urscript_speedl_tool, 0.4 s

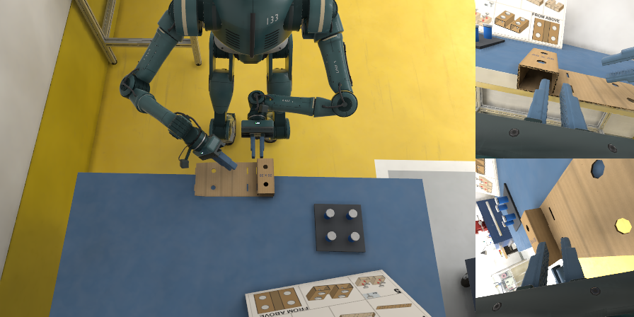R -40 1110 421, 73 56 -40, -52 83 20, 18. L 49 1142 474, -1 0 -100, -100 0 1, 16. Base. Camera 1162, -1 93 37, 100 2 0

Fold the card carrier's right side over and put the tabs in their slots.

speedl(in_tool([-0.022, 0.023, -0.054, 0.75, -0.20, 1.44]), a=5) # right
rq_move(203) # right
speedl(in_tool([0.052, -0.020, -0.026, -0.03, -0.32, 0.01]), a=5) # left
rq_move(218) # left
set_base([0.000, 0.000, 0.000])
